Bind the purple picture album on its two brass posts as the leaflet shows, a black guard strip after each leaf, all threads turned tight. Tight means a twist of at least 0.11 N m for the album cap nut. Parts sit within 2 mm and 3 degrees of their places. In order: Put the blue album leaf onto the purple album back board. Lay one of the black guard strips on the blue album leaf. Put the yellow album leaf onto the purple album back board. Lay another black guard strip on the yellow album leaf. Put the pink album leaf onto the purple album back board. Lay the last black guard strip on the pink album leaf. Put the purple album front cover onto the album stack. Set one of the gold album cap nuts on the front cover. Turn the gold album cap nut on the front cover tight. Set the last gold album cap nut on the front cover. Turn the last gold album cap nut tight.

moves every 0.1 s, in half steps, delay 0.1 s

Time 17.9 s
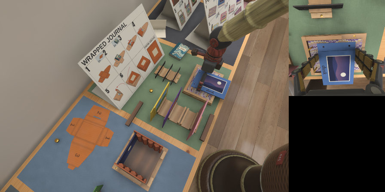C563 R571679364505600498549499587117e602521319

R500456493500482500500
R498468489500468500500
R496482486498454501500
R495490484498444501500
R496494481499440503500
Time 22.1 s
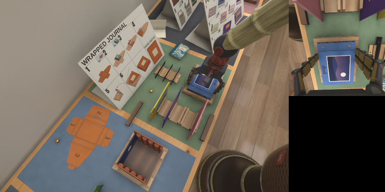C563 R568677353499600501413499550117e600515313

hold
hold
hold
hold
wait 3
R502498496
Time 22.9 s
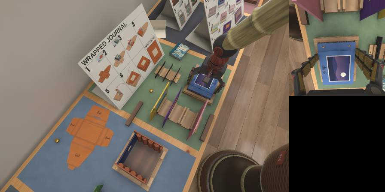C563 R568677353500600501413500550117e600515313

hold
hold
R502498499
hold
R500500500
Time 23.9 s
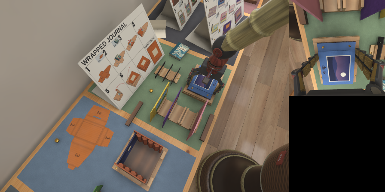C563 R568678353500600501413500550117e600516314

hold
hold
R501496497502500499515
hold
hold
R502496499
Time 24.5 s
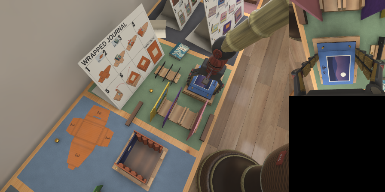C563 R568679353501600501413500550117e599517313

hold
hold
hold
hold
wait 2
R502488499
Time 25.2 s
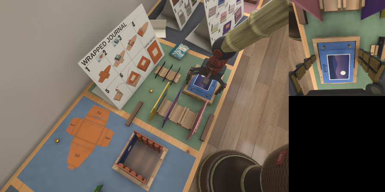C563 R568679353501600501413500550132e599517313

R502478499
R498462501501496502500
R496454500503490505500
R490456506512478512500
R485470509517466516500
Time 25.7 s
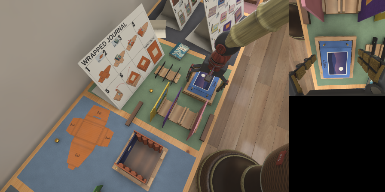C563 R567671354498600503411497546132e601512311

R481482511519460519500
R480488514519460519500
R485492514518462517500
R484492512519464516500
R485490509519464516500
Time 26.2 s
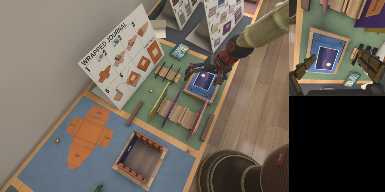C563 R562668357480597515403478512132e606508308

R485490507519462519500
R483488510520458521500
R479490512522456522500
R474492516526452519500
R473498514531452516500e530560477
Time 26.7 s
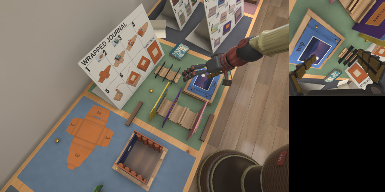C563 R557666360458589521411464474132e622522293

R473504517535458512500
R475510517536464506500
R474510516537468503500
R476510514537470503500
R478512513539470502500
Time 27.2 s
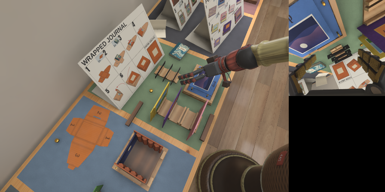C563 R550668365444578528428472436132e627534289

R476514514542468503500
R474514518543468502500
R477512516539472502500e485536521
R483506510529480501500e486526520
R491502505514488501500e489514516
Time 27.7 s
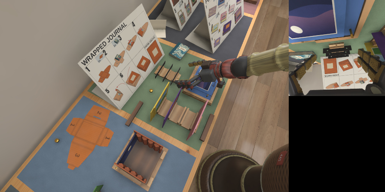C563 R544672369435566537448496415132e624541292

R497498499505496501500e494508506
hold
R501496497
hold
R498500501
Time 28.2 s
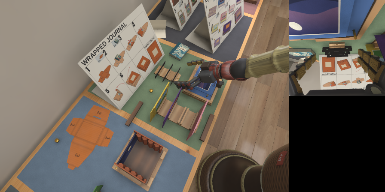C563 R543673369433564538451500413132e623542293

R492508502
R485516507
R481526507502498499500
R481528507
R488522503
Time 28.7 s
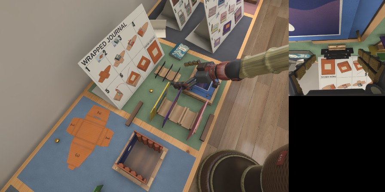C563 R540677371433564537451500413132e621546295

R495510503
hold
R502498499500502500478
R499498498
R497498499500500500500
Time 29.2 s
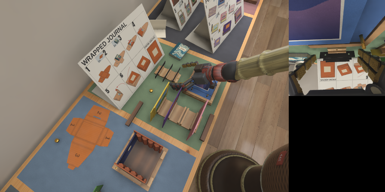C563 R539680372433564538451500413132e620550296

R500498500
hold
hold
hold
hold
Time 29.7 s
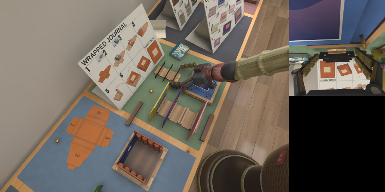C563 R538680372433564538451500413117e620550296

hold
R502488499500500500492
R502480499
R503466498496504500500
R508458493489508497500
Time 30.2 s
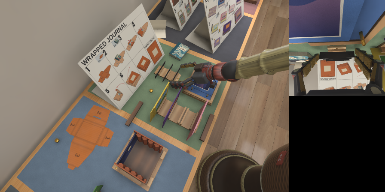C563 R538678372433564538451500413117e620549296

R514460489478518495500
R523470484466526490500
R529480482458534488500
R531482481454536486500
R530486480454536486500
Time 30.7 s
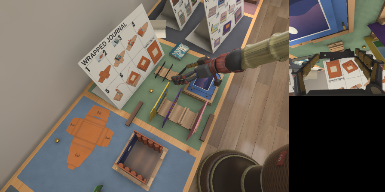C563 R543671369445577533433484427117e617533298

R528486481456534489500
R528488481459532490500
R528488481463528489500
R525490480463528489500
R524494478463530489500e482480539
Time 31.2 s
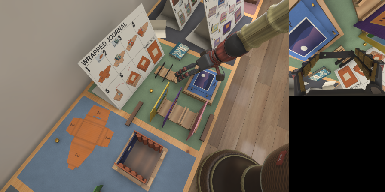C563 R550668365460590516415470457117e607514312

R524500474461530489500
R526502470458532488500
R529504466455536487500
R529504466452538487500
R528504465451540488500
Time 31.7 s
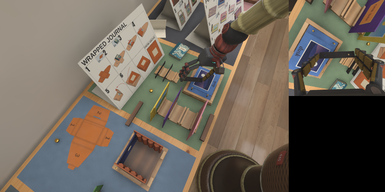C563 R556668359471595493405470494117e605511320

R526502466451540488500
R524502467451540488500
R524502467452538487500
R523504468455536487500
R518506472462530491500
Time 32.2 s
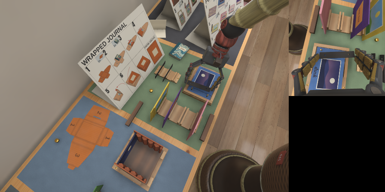C563 R562670351474589463407489536117e608518327

R512508481474522495500
R506510487485512498500
R502510492
R500506496
hold
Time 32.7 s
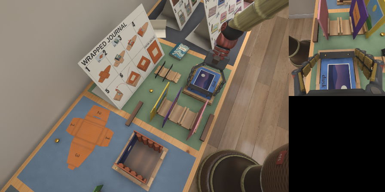C563 R564673348472583451413500549117e610525332

R501498497
hold
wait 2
R502498496
R502502496
R502504496
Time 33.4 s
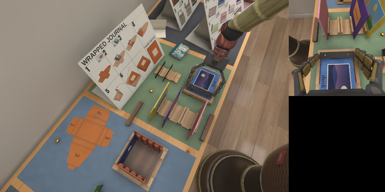C563 R565673348472583451413499549117e610526333

R501506497
R501506497
R501496497
hold
hold
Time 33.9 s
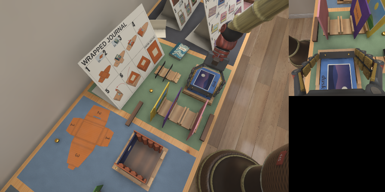C563 R565674347472583451413500549117e610527333

hold
hold
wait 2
R499496498
R499494498
hold
